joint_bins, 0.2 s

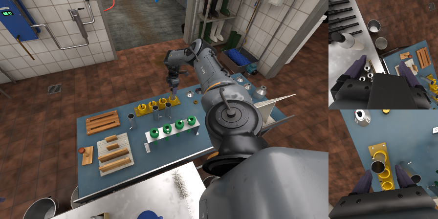R joints 68 83 -125 46 -41 33 44, 201 -820 176, 0 0 -100, -42 91 0, 66. L joints 45 -15 -18 77 7 -98 14, 667 -2 425, 40 -14 -90, -7 -99 12, 94. Torso joints 630. Base. Head -83 54. Camera 169 -73 935, 7 -59 -80, -99 -12 0

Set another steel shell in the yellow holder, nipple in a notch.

135 148 149 169 111 95 201 178 128 128 128 128 128 128 128 255 128 128 128 128 128 128
